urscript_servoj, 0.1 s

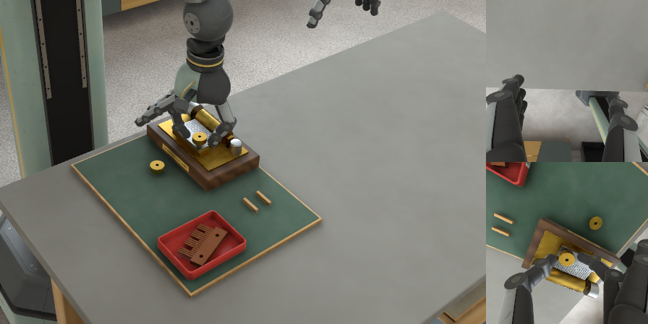R joints 118 -2 -130 103 -45 20 -23, 459 21 81, -1 -1 -100, -81 -58 2, 32, tips 0 -26 145, 23 102 129, 0 24 147, -23 99 132. L joints -11 115 8 128 -72 17 -135, 375 416 178, 0 0 -100, 0 -100 0, 126, tips 0 76 145, 23 -74 147, 0 -74 147, -23 -74 147. Torso joints 685. Base. Camera 1219 -528 830, -57 50 -65, 59 80 8
servoj([2.0647, -0.0395, -2.2660, 1.7969, -0.7866, 0.3504, -0.3993]) # right
rq_move(190) # right
set_thumb([0.000, -0.026, 0.145]) # right
set_index([0.023, 0.102, 0.129]) # right
set_middle([0.000, 0.024, 0.147]) # right
set_ring([-0.023, 0.099, 0.132]) # right
servoj([-0.1899, 2.0079, 0.1476, 2.2393, -1.2498, 0.2952, -2.3498]) # left
rq_move(0) # left
set_thumb([0.000, 0.076, 0.145]) # left
set_index([0.023, -0.074, 0.147]) # left
set_middle([0.000, -0.074, 0.147]) # left
set_ring([-0.023, -0.074, 0.147]) # left
set_torso([0.685])
set_base([0.000, 0.000, 0.0000])

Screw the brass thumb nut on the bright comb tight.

servoj([2.0653, -0.0379, -2.2661, 1.8006, -0.7843, 0.3474, -0.4035]) # right
rq_move(189) # right
set_index([0.023, 0.102, 0.130]) # right
set_middle([0.000, 0.025, 0.147]) # right
set_ring([-0.023, 0.102, 0.129]) # right
servoj([-0.1883, 2.0066, 0.1458, 2.2388, -1.2504, 0.2946, -2.3513]) # left
set_base([0.000, 0.000, 0.0004])
